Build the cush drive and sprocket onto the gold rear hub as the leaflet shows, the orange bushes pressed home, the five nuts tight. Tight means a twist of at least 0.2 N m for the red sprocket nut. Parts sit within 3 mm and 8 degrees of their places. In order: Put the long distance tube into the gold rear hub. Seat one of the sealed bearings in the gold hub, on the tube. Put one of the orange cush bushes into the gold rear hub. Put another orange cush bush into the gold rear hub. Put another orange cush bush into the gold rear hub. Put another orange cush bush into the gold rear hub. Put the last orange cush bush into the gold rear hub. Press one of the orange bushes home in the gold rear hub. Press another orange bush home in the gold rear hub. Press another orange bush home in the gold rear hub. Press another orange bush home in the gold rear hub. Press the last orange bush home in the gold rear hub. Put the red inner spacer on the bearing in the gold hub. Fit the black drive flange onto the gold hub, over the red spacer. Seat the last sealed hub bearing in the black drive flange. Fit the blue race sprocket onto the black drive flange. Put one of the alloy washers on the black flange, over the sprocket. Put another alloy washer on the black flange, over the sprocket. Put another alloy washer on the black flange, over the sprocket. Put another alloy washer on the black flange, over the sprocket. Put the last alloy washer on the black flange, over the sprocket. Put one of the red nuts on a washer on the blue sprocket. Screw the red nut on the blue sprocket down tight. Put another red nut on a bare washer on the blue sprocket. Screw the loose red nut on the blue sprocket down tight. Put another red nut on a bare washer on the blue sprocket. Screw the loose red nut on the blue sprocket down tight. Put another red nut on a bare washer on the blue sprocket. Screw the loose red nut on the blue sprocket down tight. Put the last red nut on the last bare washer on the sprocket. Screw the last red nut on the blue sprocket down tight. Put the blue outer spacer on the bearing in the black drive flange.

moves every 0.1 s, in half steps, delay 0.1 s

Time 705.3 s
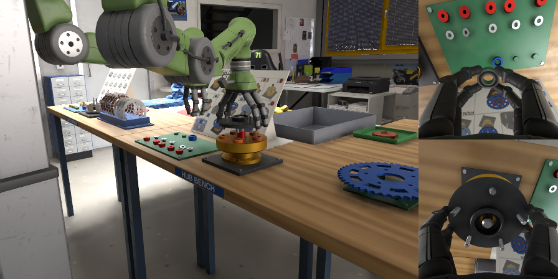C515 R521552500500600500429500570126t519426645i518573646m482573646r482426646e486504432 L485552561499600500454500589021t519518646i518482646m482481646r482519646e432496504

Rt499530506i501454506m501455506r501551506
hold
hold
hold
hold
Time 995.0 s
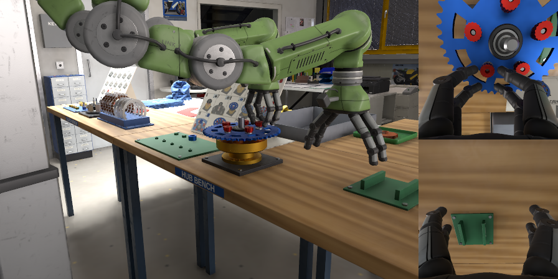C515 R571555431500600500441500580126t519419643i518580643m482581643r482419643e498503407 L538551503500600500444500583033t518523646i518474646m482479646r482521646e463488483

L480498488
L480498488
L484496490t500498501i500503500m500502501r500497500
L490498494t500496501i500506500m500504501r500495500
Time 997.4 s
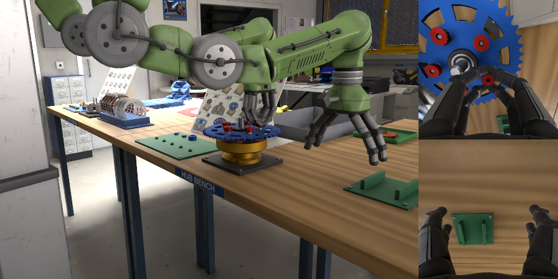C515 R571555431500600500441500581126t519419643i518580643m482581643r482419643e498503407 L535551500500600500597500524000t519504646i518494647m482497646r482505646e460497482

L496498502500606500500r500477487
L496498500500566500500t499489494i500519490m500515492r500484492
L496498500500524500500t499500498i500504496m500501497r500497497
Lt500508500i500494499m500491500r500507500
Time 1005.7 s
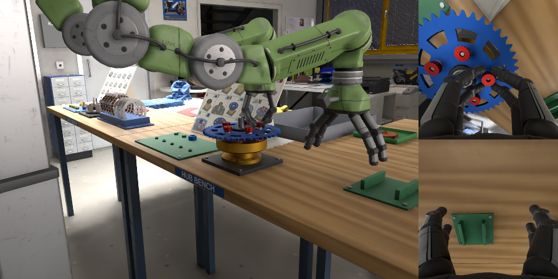C515 R571555431500600500441500580126t519419643i518580643m482581643r482419643e498503407 L535551500500600501600500509010t518513647i518487647m482484647r482513647e460497482

L498498500500380498500
L496500498500380498500i500499500
L496498500500380500500i500498500
L496496500500380500500i500499500m500501500
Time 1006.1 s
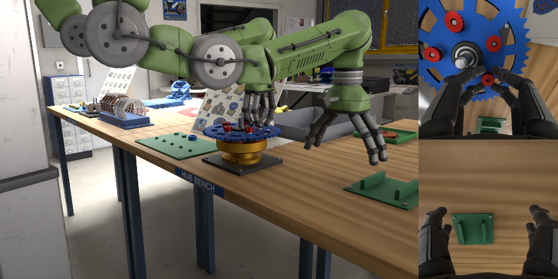C515 R571555431500600500441500580126t519419643i518580643m482581643r482419643e498503407 L535551500500600500555500584009t518513647i518488647m482486647r482513647e460493482

L496498500500380500500
L496500500500380500500
L498498500500380500500e502488502
L496498500500382500500
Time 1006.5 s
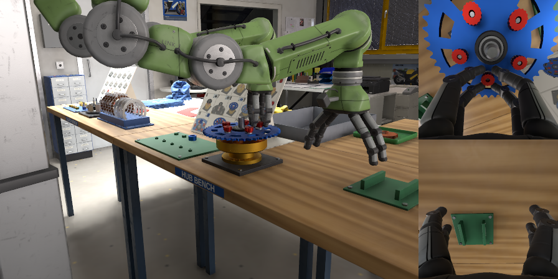C515 R571555431500600500441500580126t519419643i518580643m482581643r482419643e498503407 L535551500499600500469500595010t518513647i518487647m482487647r482513647e460490482

L498498500500380498500
L496498498500380498500
L496498498500380500500
L496498500500380500500
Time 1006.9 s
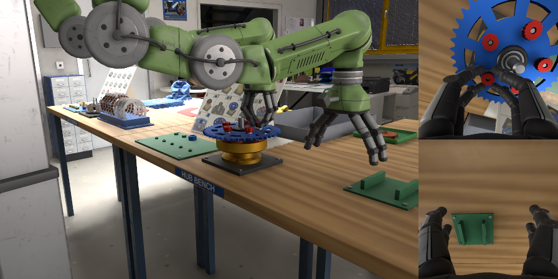C515 R571555431500600500441500580126t519419643i518580643m482581643r482419643e498503407 L535551500500600500407500535010t518513647i518487647m482487647r482513647e459486482

L498498500500380500500
L498498500500380500500
L496498500500380498500
L494498500500380498500
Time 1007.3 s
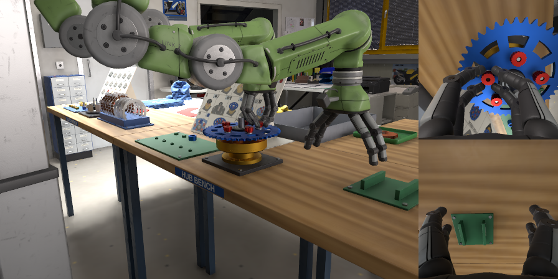C515 R571555431500600500441500580126t519419643i518580643m482581643r482419643e498503407 L535550500500600500414500449010t518513647i518487647m482487647r482512646e460481482

L494498500500380500500
L498496498500380500500
L498498498500380500500
L496500500500378500500t500497500i500503500m500503500r500497500
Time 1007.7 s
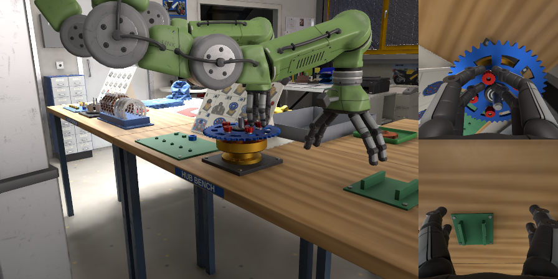C515 R571555431500600500441500580126t519419643i518580643m482581643r482419643e498503407 L535551500500600500486500401010t518513647i518487647m482487647r482513647e460479482

L496500500500380500500t500494500i500505500m500505500r500495500
L496500500500388500500i500505500m500505500r500495500
L496498500502430500500t500494500i500505500m500505500r500495500
L496498500502474500500t500500499i500505500m500505500r500495500
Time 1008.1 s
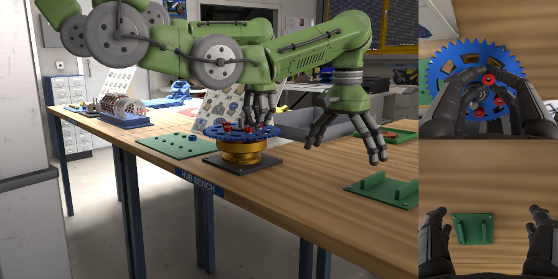C515 R571555431500600500441500580126t519419643i518580643m482581643r482419643e498503407 L535551500500600500564500423001t518508647i518491647m482491647r482509647e460479482

Lt500493497i500509496m500509496r500491496
Lt500488494i500516492m500515492r500484492
L496498500500510500500t500485493i500517490m500518490r500482490
L498498500498550500500t500487494i500516491
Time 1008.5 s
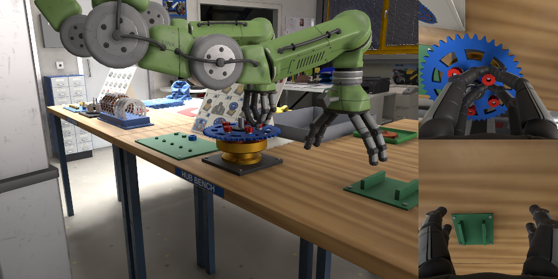C515 R571555431500600500441500580126t519419643i518580643m482581643r482419643e498503407 L535551500500600501567501426000t518506646i518495646m482494646r482506646e460479481

L496498500498594500500t500486494i500518491m500518491r500482491
L496496500500616498500t500486493i500519490m500519490r500481490
L496498500500620498500t500485492i500522488m500521488r500478488
L496498498500620500500t500484491i500524487m500522487r500477487
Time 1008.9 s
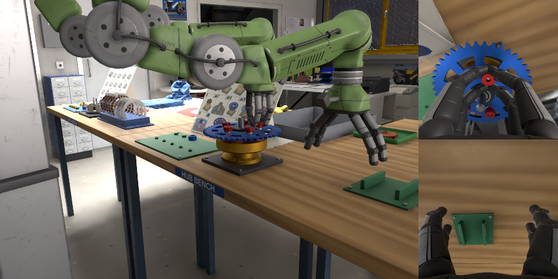C515 R571555431500600500441500580126t519419643i518580643m482581643r482419643e498503407 L535551500500600500505500400000t519505646i518494646m482495646r482506646e459482482

L496498500500622500500
L496498500500620500500
L496498500500620500500
L496498498500620500500
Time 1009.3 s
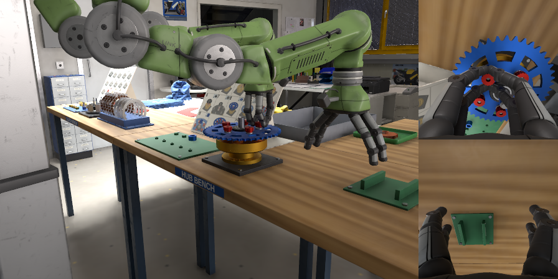C515 R571555431500600500441500580126t519419643i518580643m482581643r482419643e498503407 L535551500500600500425500434000t519504646i518494646m482495646r482506646e459486482

L496498500500622500500
L496498500500622500500
L496498500500620500500
L496498500500620500500i500522487
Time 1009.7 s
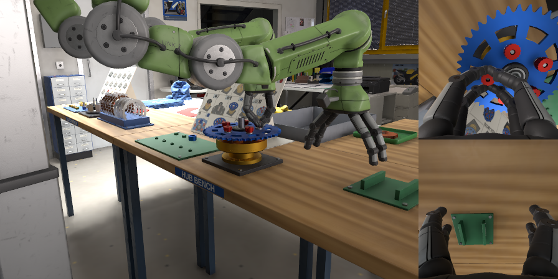C515 R571555431500600500441500580126t519419643i518580643m482581643r482419643e498503407 L535551500500600500402500518000t519503645i518495646m482495646r482506646e459489482

L498498498500620500500
L498498498500620500500
L496498498500620500500
L496498500500620500500
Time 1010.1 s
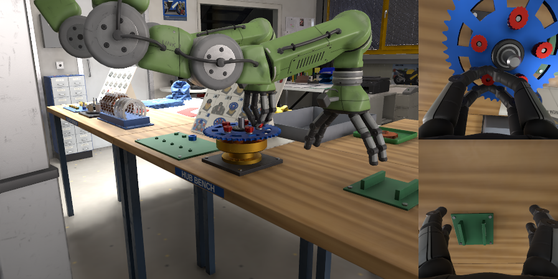C515 R571555431500600500441500580126t519419643i518580643m482581643r482419643e498503407 L535551500500600500453500588000t519502645i518495646m482497645r482504645e460492482

L496498500500620500500
L496498500500620500500
L496498498500620500500
L496498498500620500500
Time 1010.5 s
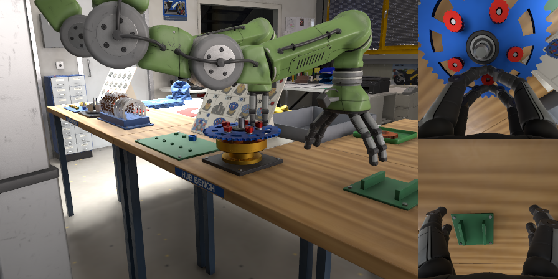C515 R571555431500600500441500581126t519419643i518580643m482581643r482419643e498503407 L535551500499600500539500592000t519502645i518495646m482497645r482504646e460495482

L496498500500620500500m500520489
L496498500500620500500
L496498500500622500500
L496498500500620498500
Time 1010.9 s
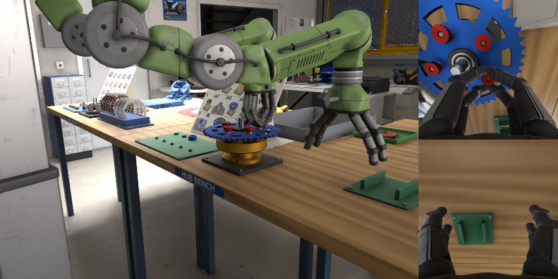C515 R571555431500600500441500580126t519419643i518580643m482581643r482419643e498503407 L535551500499600500596501527000t519502645i518495646m482497645r482505646e460497482

L496498500500612498500t499487493m500519489
L496498500500570500500t499492495i500516491m500512493r500484491
L496498500500526500500t499503499i500503497m500500499r500497497
Lt499510502i500493500m500490502r500506500
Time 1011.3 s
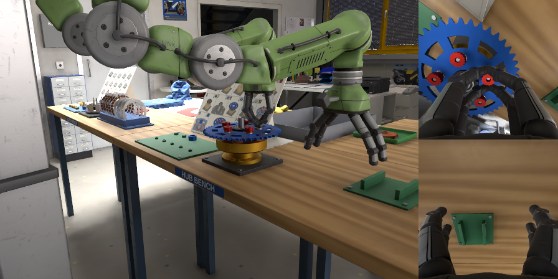C515 R571555431500600500441500580126t519419643i518580643m482581643r482419643e498503407 L535551500500600500593500463000t519502645i518495646m482498644r482505646e460499482

Lt499511502i500491501m500489502r500508501
Lt500511503i500490503m500489503e510524504
Lr500506501
Lt500501500i500498500m500495501r500502500
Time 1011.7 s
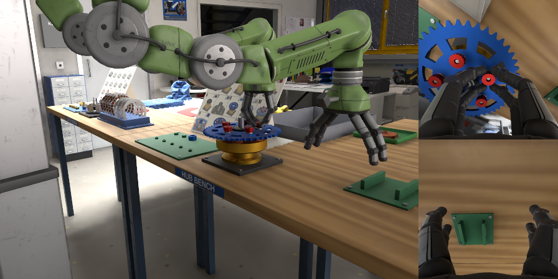C515 R571555431500600500441500581126t519419643i518580643m482581643r482419643e498503407 L535551500500600500593500463011t518514647i518487647m482490646r482512647e460499482

Lt500499500m500495501
Li500501499r500499500
Lt500499500m500495502
hold
Lm500494501
L496498500500492500500m500494501
L496498500500450500500
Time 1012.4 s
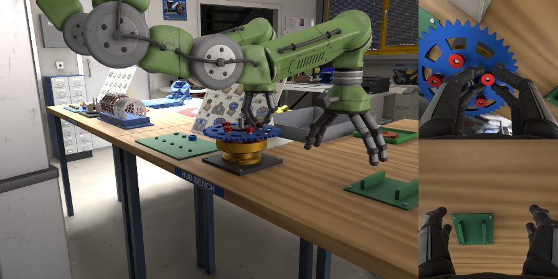C515 R571555431500600500441500581126t519419643i518580643m482581643r482419643e498503407 L535551500500600500593500464011t518513647i518487646m482488646r482513647e460499482

L494496500500406500500
L494496500500384498500m500499500
L498496500500380498500m500503500
L498498500500380500500m500504499
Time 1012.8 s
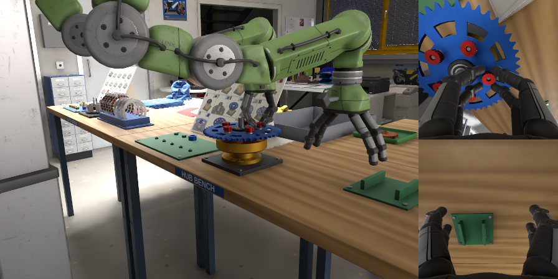C515 R571555431500600500441500580126t519419643i518580643m482581643r482419643e498503407 L535551500500600500595500531010t518513647i518488646m482483647r482513647e460496482

L498500498500380500500i500497501
L496500498500378500500
L496496498500380500500i500499501
L496496500500380500500
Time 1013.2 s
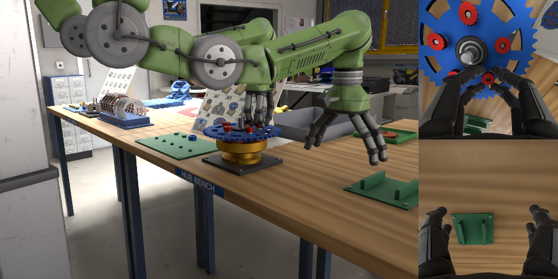C515 R571555431500600500441500580126t519419643i518580643m482581643r482419643e498503407 L535551500499600500535500594010t518513647i518487646m482486647r482513647e460492482

L496498500500380500500
L496500500500380500500e502488502
L498498500500380500500
L498498500500380500500
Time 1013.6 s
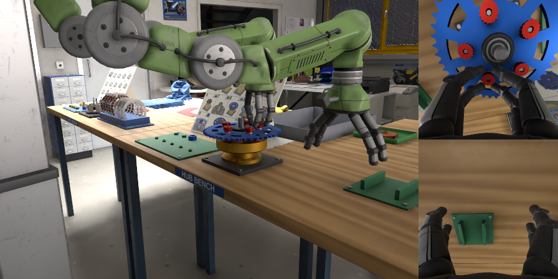C515 R571555431500600500441500580126t519419643i518580643m482581643r482419643e498503407 L535551500499600500449500586011t518513647i518487647m482487646r482513647e460489482

L496498500500380500500
L496498500500380498500
L496498500500380498500
L496498500500380500500
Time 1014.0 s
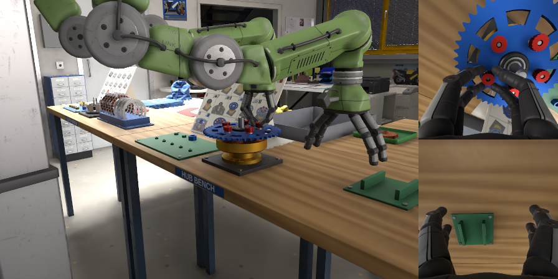C515 R571555431500600500441500580126t519419643i518580643m482581643r482419643e498503407 L535551500500600500401500513011t518513647i518487647m482487646r482513647e459485482

L496498500500380500500
L498498500500380500500
L496500498500380500500
L496498498500380500500r500503501
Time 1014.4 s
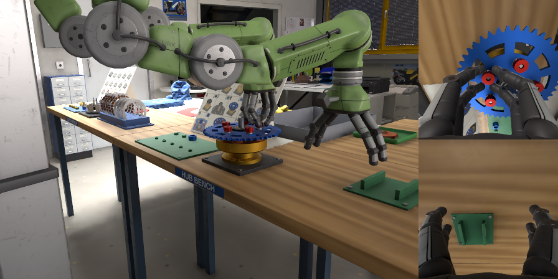C515 R571555431500600500441500580126t519419643i518580643m482581643r482419643e498503407 L535551500500600500428500431010t518513647i518487647m482487646r482512646e460480482

L496496498500380498500r500501500
L496498500500380500500
L496500500500380500500t500497500i500503500m500503500r500497500
L498500500502380500500t500494500i500506500m500505500r500495500
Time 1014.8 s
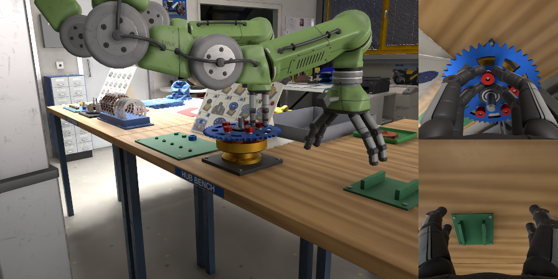C515 R571555431500600500441500580126t519419643i518580643m482581643r482419643e498503407 L535551500500600500509500400010t518513647i518487647m482487646r482513646e460479482

L496502500500388500500
L496500500500430500500t500494500i500506500m500505500r500495500
L496498500500474500500t500495500i500505500m500505500r500495500
Lt500498499i500502499m500501499r500499499
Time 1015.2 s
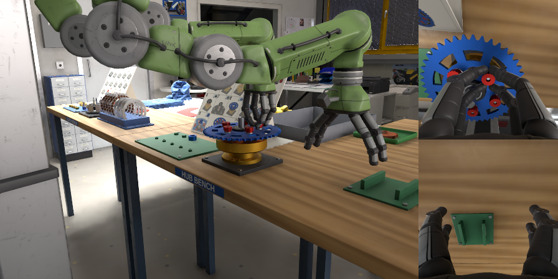C515 R571555431500600500441500580126t519419643i518580643m482581643r482419643e498503407 L535551500500600500567500426000t518507647i518493647m482492647r482508647e460479482

Lt500493496i500511495m500509496r500491496e496550498
Lt500488494i500517491m500516492r500484492
Lt500486493i500520490m500518491r500481491
L496498500500508500500
L496498500500550500500m500517492r500483492
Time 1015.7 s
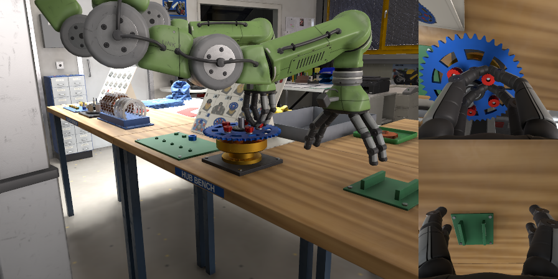C515 R571555431500600500441500580126t519419643i518580643m482581643r482419643e498503407 L535551500500600500567500426000t519505646i518494647m482494646r482505646e460479482

L496498500500594498500
L496498500500614498500t500486494i500520490m500518492r500482491
L496498500500620500500t500485492i500522488m500520489r500479489
L496498498500622500500t499483491i500525486m500522487r500477487
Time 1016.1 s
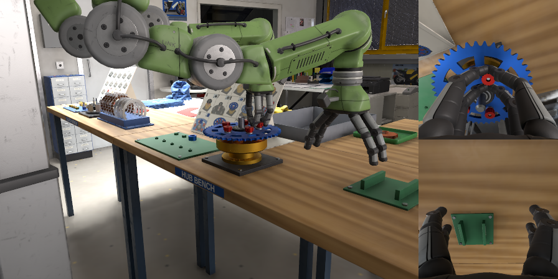C515 R571555431500600500441500580126t519419643i518580643m482581643r482419643e498503407 L535551500501600500505500400000t519505646i518494647m482495646r482506646e459482482

L496498498500620500500i500526485m500523487r500476486
L496500500500620500500
L496498500500620500500t500483491
L496498500500620500500
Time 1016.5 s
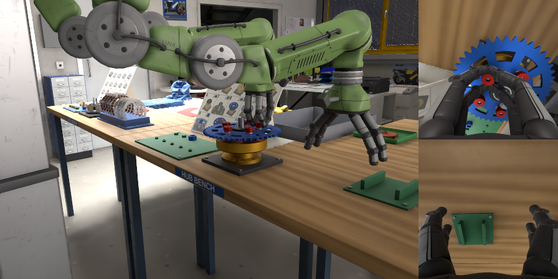C515 R571555431500600500441500580126t519419643i518580643m482581643r482419643e498503407 L535551500500600500425500434000t519504646i518494647m482495646r482505646e459486482

L496498500500620500500
L496498500500618500500
L496498500500620500500
L496498500500620500500
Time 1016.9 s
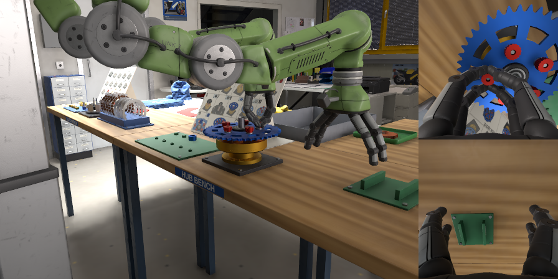C515 R571555431500600500441500580126t519419643i518580643m482581643r482419643e498503407 L535551500500600500402500518000t519504646i518494647m482495646r482505646e459489482

L496500498500620500500
L496498498500620500500
L496498500500622500500
L496500498500622500500
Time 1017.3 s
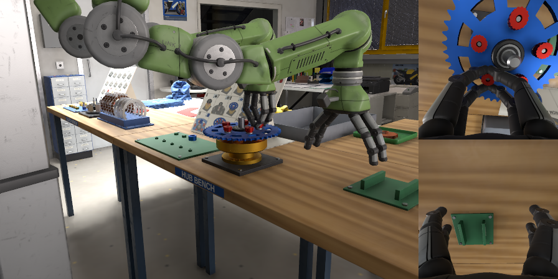C515 R571555431500600500441500580126t519419643i518580643m482581643r482419643e498503407 L535551500500600500452500588000t519504646i518494647m482495646r482505646e460492482

L496498498500620500500
L496498498500620500500
L496498500500620500500
L496498500500620500500
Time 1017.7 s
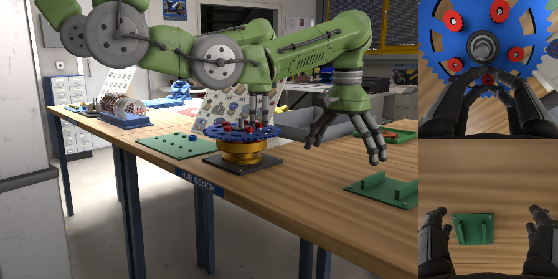C515 R571555431500600500441500581126t519419643i518580643m482581643r482419643e498503407 L535551500499600500539500592000t519504646i518494647m482497645r482504645e460495482

L496498500500620500500
L496498500500620500500
L496498500500620500500
L496498500500620498500
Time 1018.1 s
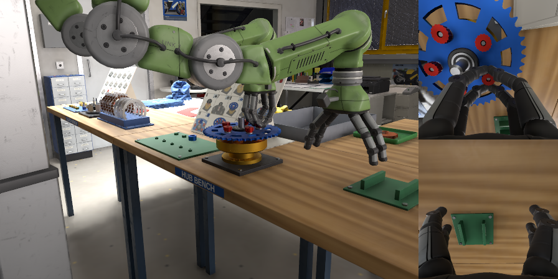C515 R571555431500600500441500580126t519419643i518580643m482581643r482419643e498503407 L535551500499600500596501527000t519504646i518494647m482497645r482504646e460497482

L496498500500612498500m500520488r500478487
L496498500500572500500t499491495i500517491m500514492r500485492
L496498500500526500500t499502499i500503497m500501498r500498498
Lt499510501i500493500m500491501r500507501
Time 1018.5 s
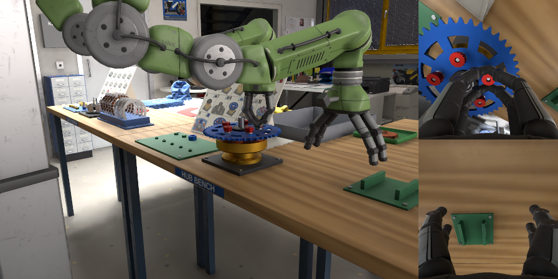C515 R571555431500600500441500580126t519419643i518580643m482581643r482419643e498503407 L535551500500600500593500463000t519503646i518496646m482497645r482505646e460499482

Lt499511501i500490501m500490502r500509501
Lt500511502i500489502m500489503r500510502
Lt500505501i500492502m500493502r500507501
Lt500501500i500498500m500494501r500502500
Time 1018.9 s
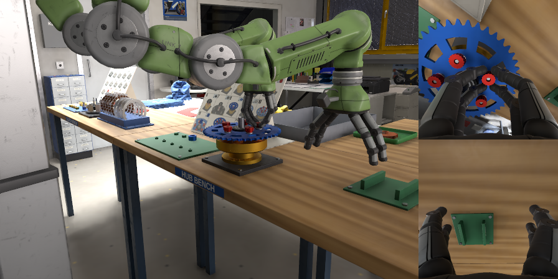C515 R571555431500600500441500581126t519419643i518580643m482581643r482419643e498503407 L535551500500600500593500463011t518514647i518487647m482490646r482513647e460499482

Lt500499500m500494501
Lt500498500i500502500m500494501r500499500
Li500501500r500499500
Lm500494502
hold
L494498500500492500500m500493502
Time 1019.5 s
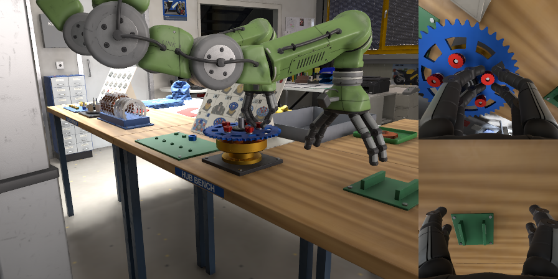C515 R571555431500600500441500581126t519419643i518580643m482581643r482419643e498503407 L535551500500600500593500463010t518513647i518487647m482488647r482513647e460499482

L494496500500452500500
L494496500500406500500
L496496500500384498500m500498500
L498496500500380498500m500503499
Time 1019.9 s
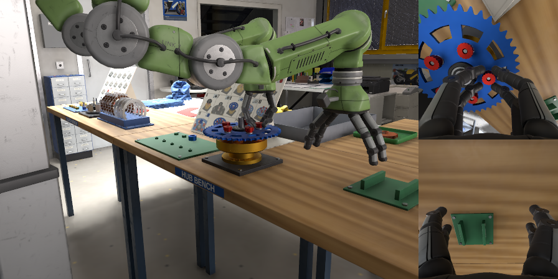C515 R571555431500600500441500580126t519419643i518580643m482581643r482419643e498503407 L535551500500600500598500520010t518513647i518487647m482482648r482513647e460497482

L498498500500380500500m500505499
L496500498500380500500
L496498498500380500500
L496496500500380500500
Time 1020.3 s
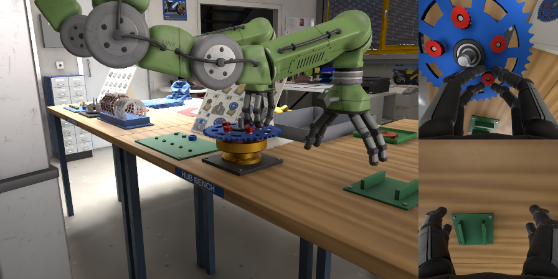C515 R571555431500600500441500580126t519419643i518580643m482581643r482419643e498503407 L535551500500600500545500589009t518513647i518487646m482486647r482513647e460493482

L496498500500380500500
L496500500500380500500
L498498500500380500500e502488502
L498496500500380500500
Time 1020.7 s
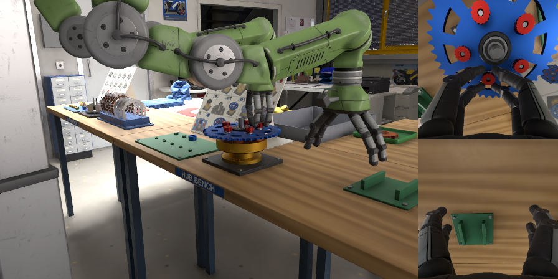C515 R571555431500600500441500580126t519419643i518580643m482581643r482419643e498503407 L535551500499600500458500591010t518513647i518487646m482487647r482513647e460490482

L498498500500382500500
L496498500500380500500
L496498500500380498500
L496498500500380500500
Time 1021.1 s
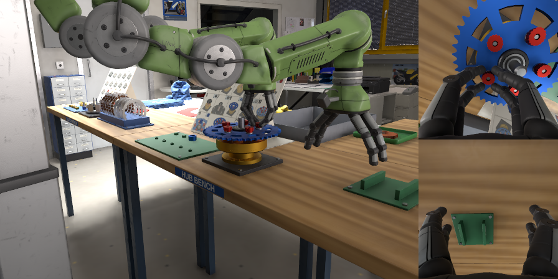C515 R571555431500600500441500580126t519419643i518580643m482581643r482419643e498503407 L535551500500600500403500524010t518513647i518487646m482487647r482513647e459486482

L496498500500380500500
L496498500500380500500
L496498498500380500500
L496498498500380500500
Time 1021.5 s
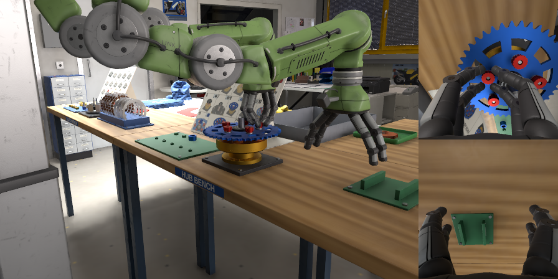C515 R571555431500600500441500580126t519419643i518580643m482581643r482419643e498503407 L535550500500600499420499439010t518513647i518487646m482487647r482511646e460481482

L496500498502380500500
L496498500502380498500
L496498500500380498500
L496498500500380500500t500497500i500503500m500503500r500497500
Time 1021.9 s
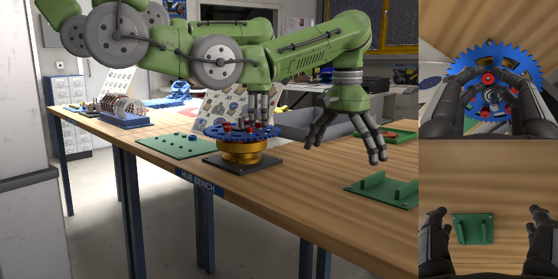C515 R571555431500600500441500580126t519419643i518580643m482581643r482419643e498503407 L535551500501600500498500400010t518513647i518487646m482487647r482513647e459479482

L498502500500380500500t500494500i500505500m500506500r500495500
L498504500500388500500
L496502500500430500500t500494500i500505500m500506500r500495500
L496498500500474500500i500505500m500505500r500495500
